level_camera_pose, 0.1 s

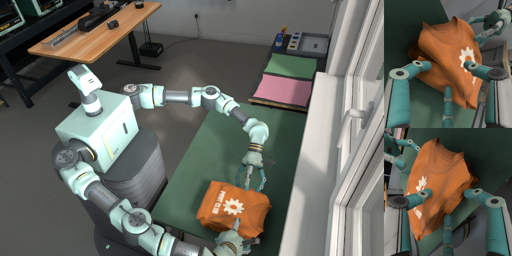R 79 1021 509, 28 65 71, -24 76 -60, 70, tips 0 -43 147, 36 23 146, -38 22 146. L 146 1003 694, -27 61 -75, -22 -80 -57, 71, tips 0 43 147, 37 -24 146, -37 -22 147. Base. Camera 1094, -6 68 73, 100 9 0
R520755377528565571476576440070t500500500i500500500m500500500 L536751424473561425478420443071t500500500i500500500m500500500 B500500500

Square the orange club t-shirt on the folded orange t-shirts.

R520755378527564572477577440069i501497500m500500501 L535751421471560425478420444070i501504501m500501500
